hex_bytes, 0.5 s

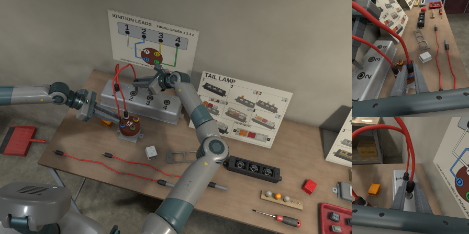R -88 1034 908, -72 57 40, 49 0 87, 21. L -164 1056 713, 80 59 0, 0 0 -100, 17. Base. Camera 1221, 8 82 57, 100 -9 0

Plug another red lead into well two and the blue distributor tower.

7EA81D8BC800800800FDD7DE7CE8777F0829802FFB800800800
